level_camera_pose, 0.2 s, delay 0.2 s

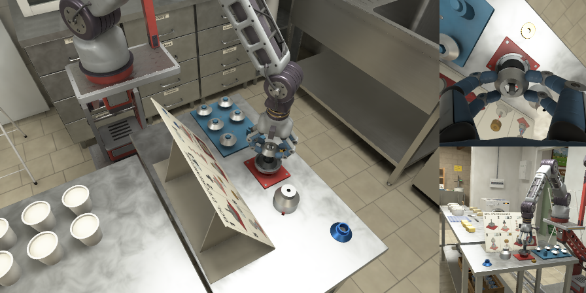R 146 702 605, -1 100 0, 94 1 -34, 41, tips 18 -30 131, 18 27 130, -18 26 130, -18 -28 131. Base. Camera 1657, 0 75 66, 100 1 0
R536675401499600500594501466041t500500500i500500500m500500500r500500500 B500500500

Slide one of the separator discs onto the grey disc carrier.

R537685401499600500594501466026t500502499i500496499m500496499r500506498
